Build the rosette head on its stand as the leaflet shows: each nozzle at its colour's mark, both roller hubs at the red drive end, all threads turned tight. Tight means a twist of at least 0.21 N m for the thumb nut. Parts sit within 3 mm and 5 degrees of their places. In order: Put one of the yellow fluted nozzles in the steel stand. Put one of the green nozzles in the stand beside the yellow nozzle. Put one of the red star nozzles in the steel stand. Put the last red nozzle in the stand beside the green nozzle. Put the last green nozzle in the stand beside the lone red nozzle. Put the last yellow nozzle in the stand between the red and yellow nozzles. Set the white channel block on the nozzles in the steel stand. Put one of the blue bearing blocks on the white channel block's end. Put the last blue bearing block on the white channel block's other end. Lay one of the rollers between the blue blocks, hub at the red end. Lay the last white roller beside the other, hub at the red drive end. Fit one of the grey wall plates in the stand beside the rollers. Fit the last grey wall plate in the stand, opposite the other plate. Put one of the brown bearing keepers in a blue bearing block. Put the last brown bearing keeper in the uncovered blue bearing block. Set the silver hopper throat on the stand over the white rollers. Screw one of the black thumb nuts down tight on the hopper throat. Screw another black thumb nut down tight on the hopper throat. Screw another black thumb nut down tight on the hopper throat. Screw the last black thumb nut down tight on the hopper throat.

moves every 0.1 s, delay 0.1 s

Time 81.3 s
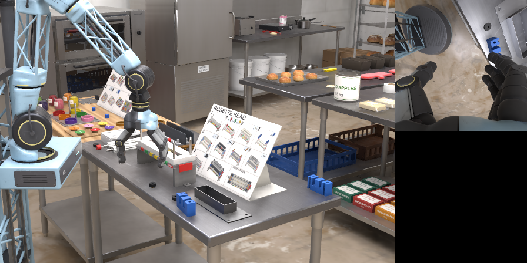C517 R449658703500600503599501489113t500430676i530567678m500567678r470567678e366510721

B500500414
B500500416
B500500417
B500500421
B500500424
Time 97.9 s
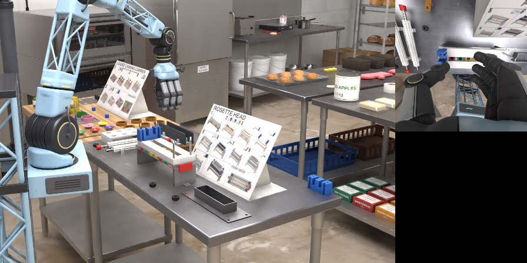C517 R471636817503600497553496416051t500462676i530536678m500536678r470536678e399517741

R566482469
R566485469
R567487468499495499500
R566490468499489499500
R566492468499485498500
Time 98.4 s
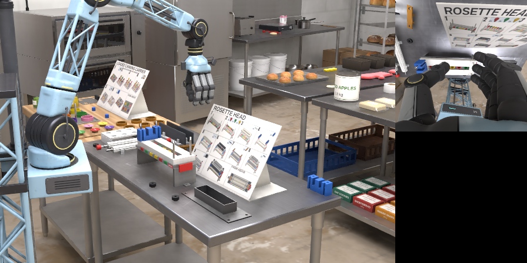C517 R503627801503600496557495418051t500462676i530536678m500536678r470536678e412521743

R566494469499483498500
R566496470498482498500
R566498470498481498500
R566500470499479497500
R565502469499478497500
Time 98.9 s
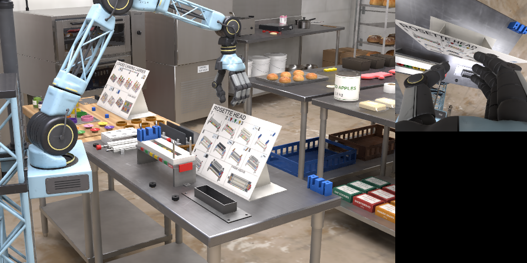C517 R536625785506600495579493440051t500462676i530536678m500536678r470536678e431529743

R565505469499477497500
R564509471499477497500
R564512472499477496500
R563515471500477496500
R562519472500476496500
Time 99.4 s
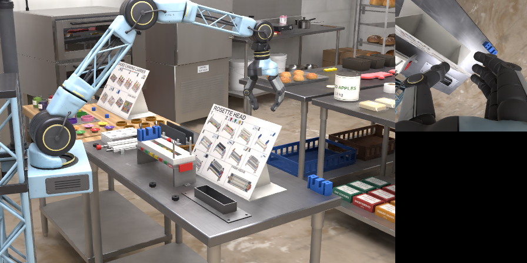C517 R569629770511599497596488476051t500462676i530536678m500536678r470536678e454543738

R561524472500476497500
R558530474500477496500
R555537475501478496500
R550545477501478496500
R545552478501479497500
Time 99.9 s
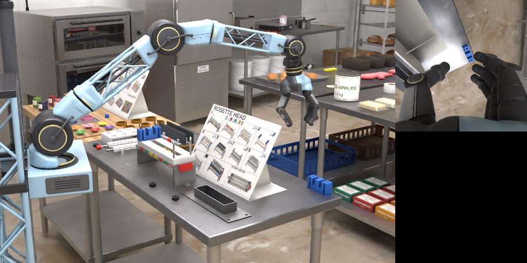C517 R595641757515599502598485512051t500462676i530536678m500536678r470536678e472560731

R537560483501481497500
R529564487501482497500
R519564494501484497500
R511559498501486497500
R504546500501491498500
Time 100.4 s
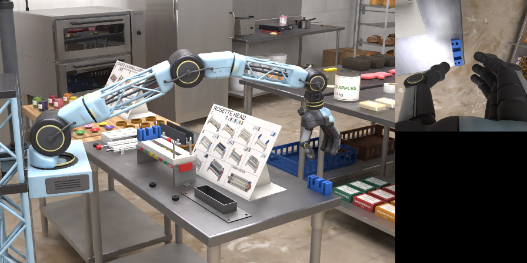C517 R613673749516598509587481545051t500462676i530536678m500536678r470536678e489588722

R501531501501494498500
R500515502
hold
hold
hold
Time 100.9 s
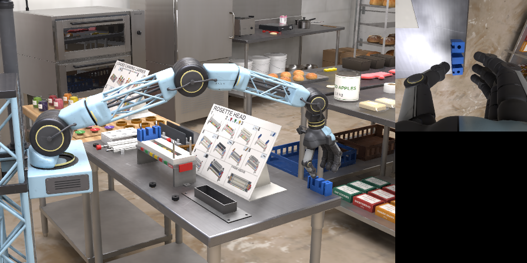C517 R614684748518598511583479552051t500462676i530536678m500536678r470536678e490590721

hold
R499507501
R498514501
R498523500500499500500
R499525500
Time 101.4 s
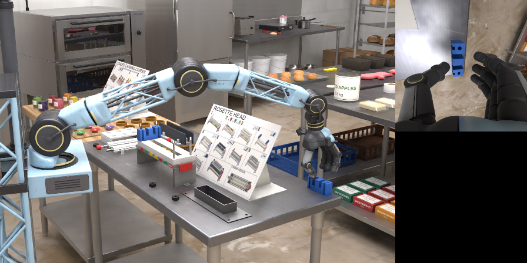C517 R613688749518598511583479552051t500462676i530536678m500536678r470536678e491591721

R500521500
R500513500
R500506500
hold
R500500500
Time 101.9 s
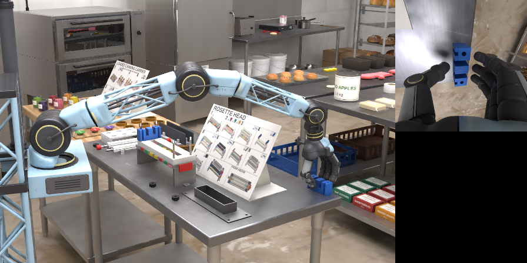C517 R613695749518598511583479552051t500462676i530536678m500536678r470536678e492594721

hold
hold
hold
Rt500502500i500498500m500498500r500499500
Rt500505500i500494500m500495500r500495500
Rt500509500i500491500m500491500r500492500
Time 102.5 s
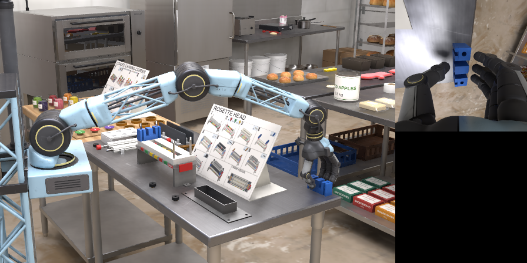C517 R613695749518598511583479552048t500463676i530535678m500535678r470535678e492594721

Rt500511500i500489500m500489500r500489500
Rt500512500i500488500m500488500r500488500
Rt500511500i500494500m500489500r500488500
Rt500501500i500499500m500500499r500499500
Rt500510496i500495498m500496498r500497498
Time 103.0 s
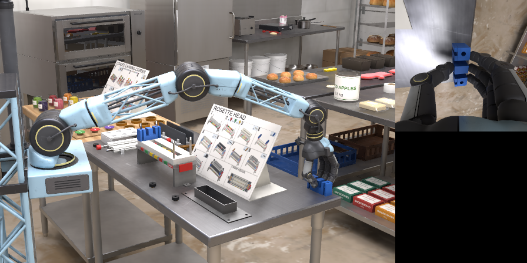C517 R613695749518598511583479552029t500472677i530524679m500524679r470524679e492594721

Rt500520492i500489496m500491496r500492496
Rt500528488i500485494m500485495r500487495
R500498500t500526489r500486496
R500489500t500526489i500485495r500486496
R500476500
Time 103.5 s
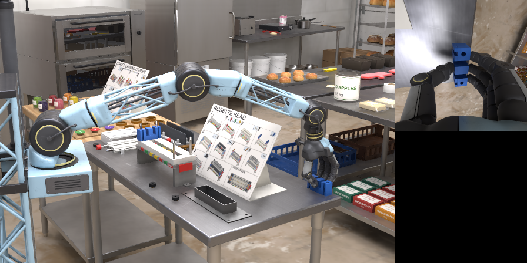C517 R613695749518598511583479552026t500474676i530523678m500524678r470524678e492593721

R500457500
R500443500500501500500
R498432500500505501500
R495428501500509501500
R490427502500513500500
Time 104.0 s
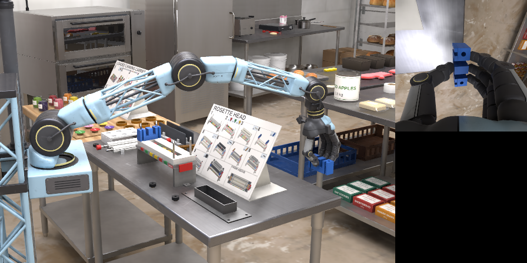C517 R612667749518598510586479547026t500474676i530523678m500524678r470524678e487582722

R483429503500515500500
R473433504500517501500
R467439506500517501500
R460448507500517501500
R456456506499517500500
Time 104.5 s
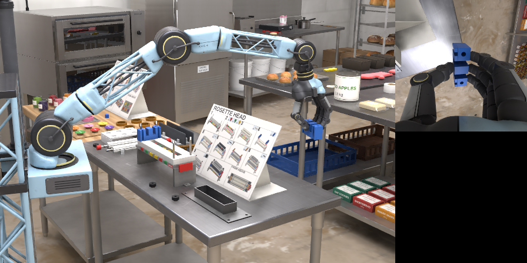C517 R599635751521598505595479521026t500474676i530523678m500524678r470524678e472558726

R450464507499517501500
R446471509499518501500
R441477511500519501500
R436483512500520501500
R431488512500521501500
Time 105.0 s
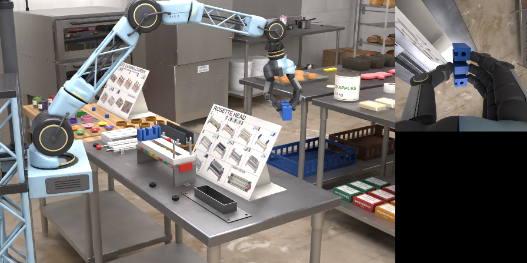C517 R572621756521598499597479490026t500474676i530523678m500524678r470524678e446535730

R429493512499522501500
R428497512499522501500
R428502512499522501500
R428506512500521501500
R429510514500521502500
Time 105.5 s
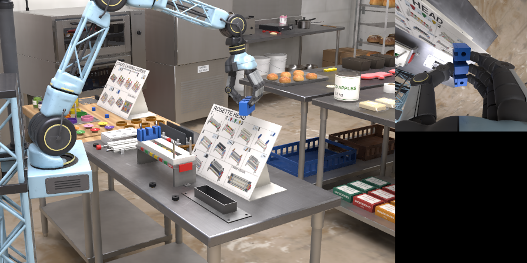C517 R536621762520598491586478454026t500474676i530523678m500524678r470524678e418520731

R429512513499520502500
R430516513499520502500
R430520512499519501500
R432524512500518501500
R436529511500516501500
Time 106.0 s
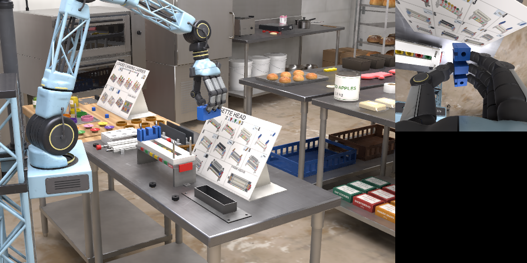C517 R501629769515598485566479428026t500474676i530523678m500524678r470524678e399514727

R444534510500514501500
R455536508499511501500
R473531506500508501500
R487522503500505501500
R496511500
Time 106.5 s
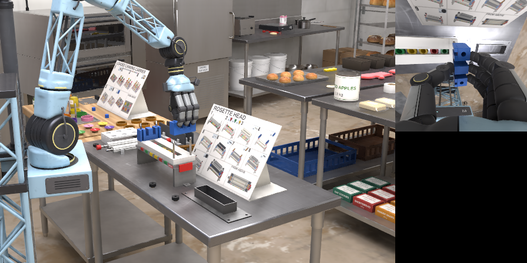C517 R482645772512598482552479417026t500474676i530523678m500524678r470524678e396513728

hold
hold
hold
hold
R501501500501500501500
R501503499502500502500
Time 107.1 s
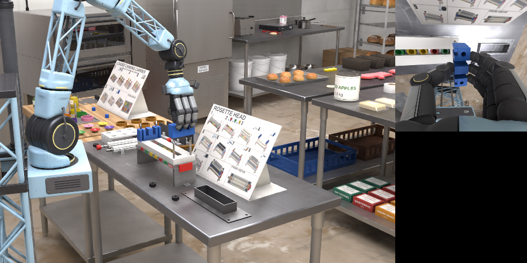C517 R482646772511598482552479417026t500474676i530523678m500524678r470524678e396513728

R501504499
R500505500
R499505500
R499506500
R500505499
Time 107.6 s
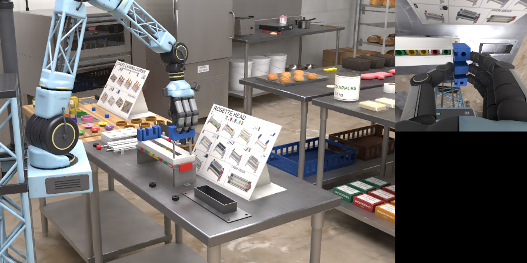C517 R482649772509598484552481417026t500474676i530523678m500524678r470524678e398514729

R500505500
R500506500
R500506500
R500506500
R500504500501501500500
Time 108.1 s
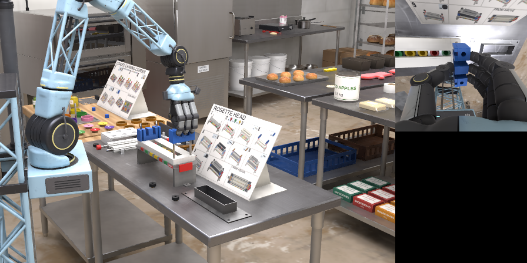C517 R482652772510598484552481417026t500474676i530523678m500524678r470524678e399514731

R500499500500500500500
R500499500500500500500
hold
hold
hold
hold
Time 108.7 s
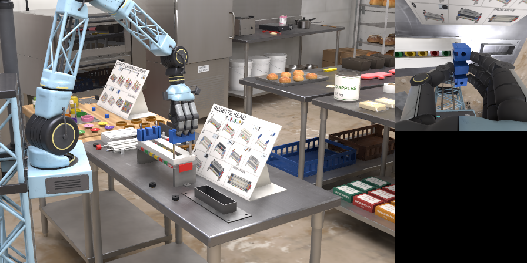C517 R482652772510598484552481417026t500474676i530523678m500524678r470524678e399514731

hold
R499500498
R499501497
R499501497
Rt500527488i500487496
R500500500
hold
R500500501
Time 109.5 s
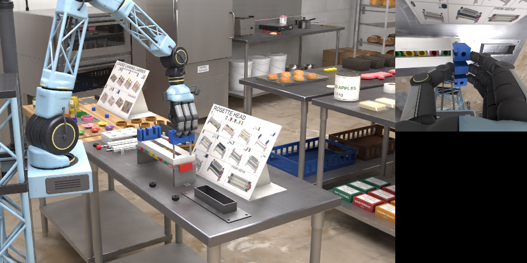C517 R482652772510598484552481417026t500474676i530523678m500524678r470524678e399514730

R500500502
R501500503
R501500503
hold
hold
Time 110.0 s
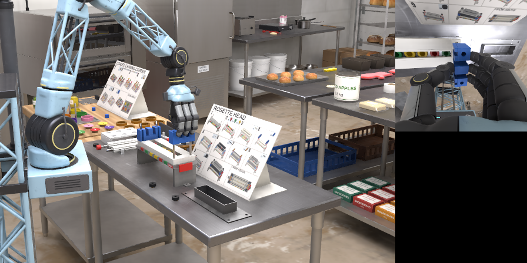C517 R482652773509598484552481417026t500474676i530523678m500524678r470524678e400514731

R500500501
R500500500
R500500499
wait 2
R500500499
hold
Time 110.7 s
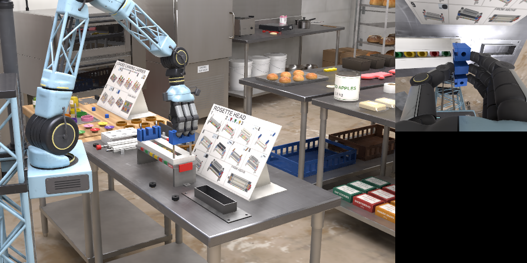C517 R482653772510598484552481417026t500474676i530523678m500524678r470524678e399514731

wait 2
R500508500
R500517500501500500500
R500528500
R500531500
R500526500
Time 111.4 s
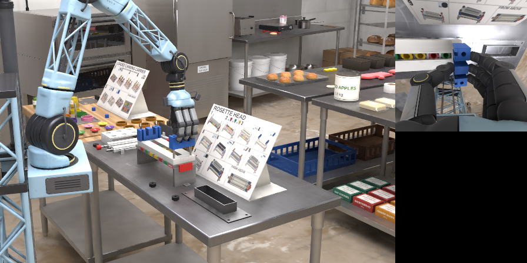C517 R482659772509598485552482417026t500474676i530523678m500524678r470524678e402516734

R500518500t500520492i500490497m500490497r500490497
R500508499t500507498i500496499m500496499r500496499
Rt500499500i500501500m500501500r500501500
R500500500
Ri500501500m500501500r500501500
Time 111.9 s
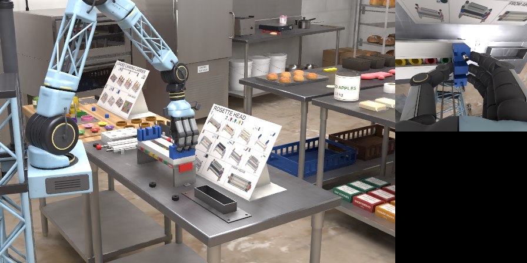C517 R482667772510598485552482417030t500472676i530525678m500525678r470526678e406518738

Rt500500499i500501500m500501500r500501500
Rt500498500i500503500m500503500r500503500
Rt500493500i500508500m500507500r500507500
Rt500491500i500508500m500507500r500507500
Rt500494500
hold
R500498500
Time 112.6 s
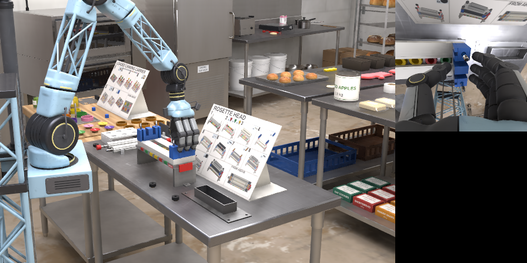C517 R482667772510598485552482417045t500464676i530533678m500533678r470533678e406518738

R500490500
R500479500500499500500t500502500i500498500m500499500r500498500
R498464503500493500500r500499500
R495455508499486500500t500507498i500496499m500497499r500497499
R488453520499478499500t500501500i500499500m500499500r500499500
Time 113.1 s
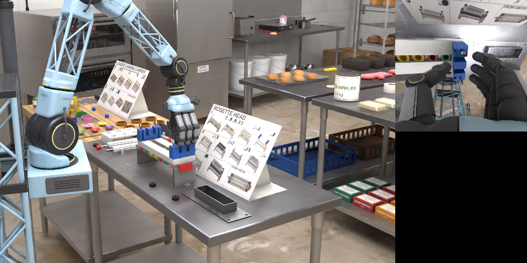C517 R482657773511598486557482420043t500465676i530532678m500532678r470532678e400514731

R481460531499473499500
R476471542499469500500
R473482547499466500500
R473492548499465500500
R473496547500464499500
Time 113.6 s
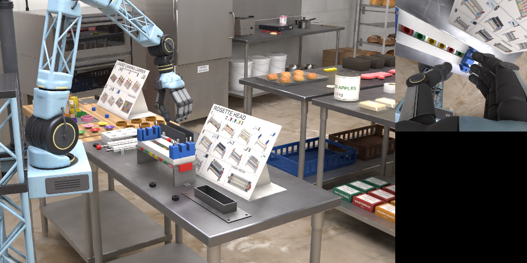C517 R472642791518598491589480458042t500467676i530532678m500532678r470531678e391512727

R474501546500464499500
R474504545500464500500
R474507544500464500500
R475508543501463500500
R475510542502462500500
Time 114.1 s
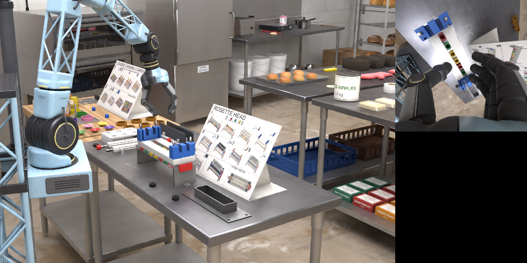C517 R459643815521598503596479519042t500467676i530532678m500532678r470531678e392513731

R476511542502463500500
R477513541501463499500
R477514541501463499500
R477516541502463500500
R478519540502463501500
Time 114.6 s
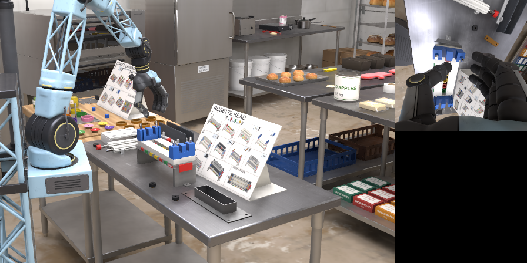C517 R447649836516597516564478573042t500466676i530532678m500532678r470531678e397516740

R478521540502463501500
R478523541502464500500
R478526541502464500500
R479531540502465501500
R480537538502466501500
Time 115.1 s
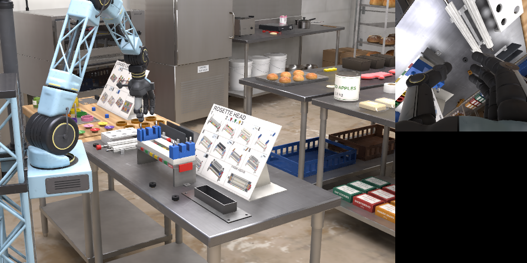C517 R435660857503597524507476597042t500466676i530532678m500532678r470531678e412525753

R482542535502467501500
R485545528501470501500
R491545520501475501500
R496537510501483501500
R498526504502489501500
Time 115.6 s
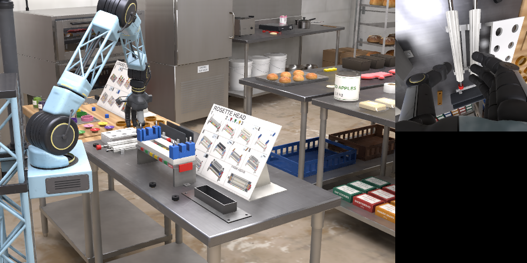C517 R428681872489597522459475588042t500466676i530532678m500532678r470531678e430541768

R499513501
R501505499
R501501499500500500500
hold
hold
